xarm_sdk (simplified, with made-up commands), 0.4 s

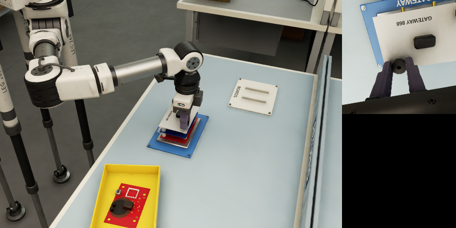R 736 49 86, 0 0 -100, -34 94 0, 23. Base. Camera 1214 -689 837, -45 63 -63, 81 59 1
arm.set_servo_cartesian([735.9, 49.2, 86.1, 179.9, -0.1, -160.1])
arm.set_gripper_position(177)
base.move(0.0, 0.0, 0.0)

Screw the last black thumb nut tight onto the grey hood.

arm.set_servo_cartesian([736.8, 48.7, 86.1, 179.8, -0.2, -210.6])
arm.set_gripper_position(2)
base.move(0.1, 0.2, 0.0)
